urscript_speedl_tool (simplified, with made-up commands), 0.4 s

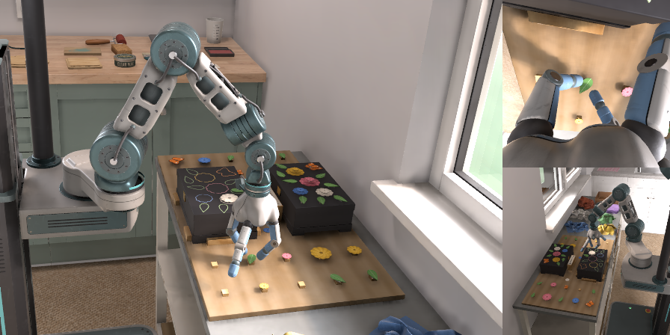R 60 791 1253, 0 100 1, 93 0 -36, 24, tips 0 -21 157, 124 0 138, 0 21 157, -124 0 138. Base. Camera 837, 3 42 91, 100 -7 0

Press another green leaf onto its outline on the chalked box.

speedl(in_tool([0.001, 0.000, 0.008, 0.00, -0.01, 0.00]), a=5)
rq_move(227)
set_thumb([0.000, 0.012, 0.001])
set_index([0.000, 0.000, 0.000])
set_middle([0.000, -0.014, 0.000])
set_ring([0.000, 0.000, 0.000])
set_base([0.000, 0.000, 0.000])
